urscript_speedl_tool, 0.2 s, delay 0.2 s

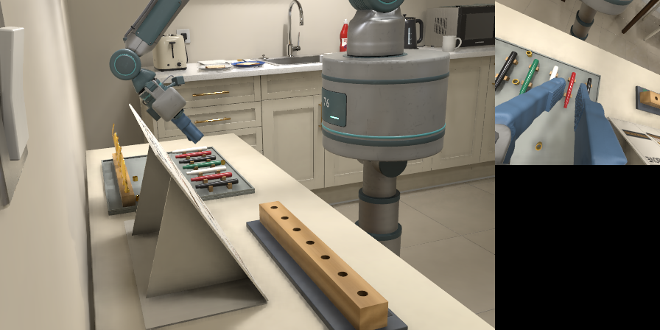R -146 307 1236, 63 78 8, 29 -14 -95, 22. Base. Camera 444, -1 30 95, 100 4 0

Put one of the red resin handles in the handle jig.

speedl(in_tool([-0.002, 0.001, 0.001, 0.00, 0.00, 0.00]), a=5)
rq_move(193)
set_base([0.000, 0.000, 0.00])
